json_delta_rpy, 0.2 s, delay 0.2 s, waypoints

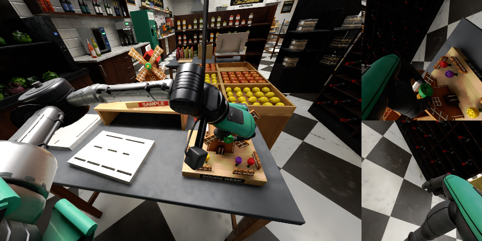R 278 -488 293, 1 0 -100, 78 -62 1, 96, tips 15 -12 123, 21 106 124, 4 106 125, -13 107 122, -28 104 102. L 423 27 188, 44 11 -89, -26 97 0, 14, tips 15 -26 124, 15 -64 125, 7 -45 63, -10 -43 56, -22 -42 50. Base. Head 25 30. Camera 155 38 450, 70 37 -62, 42 -91 -7

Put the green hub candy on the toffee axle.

{"right": {"position": {"x": -0.2, "y": -0.2, "z": -0.6}, "rotation": {"roll": -0.2, "pitch": 0.1, "yaw": 0.0}}, "left": {"position": {"x": 4.9, "y": 0.7, "z": 1.8}, "rotation": {"roll": -1.5, "pitch": 0.3, "yaw": 0.1}, "grip": 0.00, "thumb": {"thumb_x": 1.0, "thumb_y": -9.9, "thumb_z": -1.9}, "index": {"index_x": 1.9, "index_y": 10.5, "index_z": -2.8}, "ring": {"ring_x": -0.9, "ring_y": 0.4, "ring_z": 0.3}, "little": {"little_x": 0.6, "little_y": 0.9, "little_z": 0.6}}, "base": {"forward": 0.2, "left": 0.4, "turn_left": 0.0}}
